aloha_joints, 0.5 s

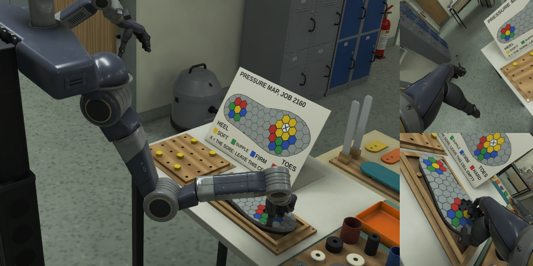R joints 53 33 -9 69 40 -90 -69, 471 -463 890, 0 0 -100, 88 48 0, 21, tips 17 22 107, 17 72 108, 6 43 72, -10 41 63, -21 40 57. L joints 58 78 -55 112 63 -100 40, 472 250 1171, 0 0 -100, -100 0 0, 96, tips 15 12 123, 21 -106 124, 4 -106 125, -13 -107 122, -28 -104 102. Torso joints 654. Base. Camera -508 -1211 1846, 58 65 -49, 76 -64 6
[1.014, 1.366, -0.967, 1.961, 1.105, -1.739, 0.691, 1.00, 0.015, 0.012, 0.123, 0.021, -0.106, 0.124, 0.004, -0.106, 0.125, -0.013, -0.107, 0.122, -0.028, -0.104, 0.102, 0.921, 0.584, -0.155, 1.213, 0.705, -1.569, -1.203, 0.22, 0.017, 0.022, 0.107, 0.017, 0.072, 0.108, 0.006, 0.043, 0.072, -0.010, 0.041, 0.063, -0.021, 0.040, 0.057, 0.654, 0.000, 0.000, 0.000]

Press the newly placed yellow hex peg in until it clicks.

[1.006, 1.368, -0.971, 1.952, 1.101, -1.737, 0.692, 1.00, 0.015, 0.012, 0.123, 0.021, -0.106, 0.124, 0.004, -0.106, 0.125, -0.013, -0.107, 0.122, -0.028, -0.104, 0.102, 0.918, 0.574, -0.155, 1.153, 0.701, -1.518, -1.242, 0.22, 0.017, 0.022, 0.107, 0.016, 0.072, 0.108, 0.006, 0.043, 0.073, -0.010, 0.040, 0.066, -0.021, 0.040, 0.059, 0.653, 0.000, 0.000, 0.000]
